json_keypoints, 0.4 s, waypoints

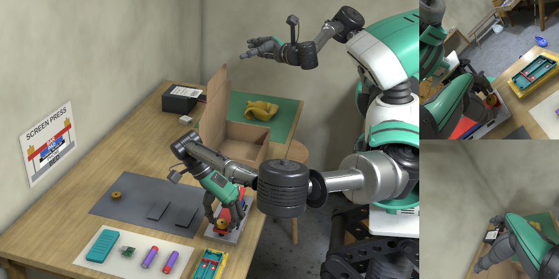R 504 -209 359, 95 3 -30, 4 -100 4, 96, tips 15 -12 123, 21 106 124, 4 106 125, -13 107 122, -28 104 102. L 439 257 59, -1 0 -100, 99 -11 -1, 37, tips 15 -21 124, 23 -73 125, 6 -73 125, -10 -40 66, -21 -39 59. Base. Camera 210 1113 826, 26 -82 -51, -95 -31 2
{"right": {"points": [389.8, -211.9, 395.0, 501.9, -150.6, 357.1, 506.8, -266.5, 361.7], "thumb": [15.0, -12.0, 123.1], "index": [21.1, 105.6, 124.2], "middle": [4.0, 106.3, 125.3], "ring": [-12.5, 106.7, 121.6], "little": [-28.1, 104.4, 102.2]}, "left": {"points": [440.7, 256.0, 179.3, 467.5, 253.5, 59.0, 410.9, 259.6, 59.7], "thumb": [15.0, -20.9, 124.1], "index": [23.2, -73.1, 124.7], "middle": [5.8, -72.7, 125.1], "ring": [-9.9, -40.2, 65.8], "little": [-21.5, -39.0, 59.4]}, "base": [0.0, 0.0, 0.000]}

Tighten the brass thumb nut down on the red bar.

{"right": {"points": [389.5, -211.7, 395.6, 501.6, -150.4, 357.8, 506.5, -266.2, 362.3]}, "left": {"points": [441.1, 256.7, 179.9, 460.6, 276.2, 59.8, 419.2, 238.1, 60.1], "thumb": [15.1, -21.0, 124.2], "index": [23.2, -73.2, 124.7], "middle": [5.8, -72.8, 125.1], "ring": [-9.9, -40.1, 65.4], "little": [-21.4, -38.7, 59.5]}, "base": [0.0, 0.3, 0.000]}
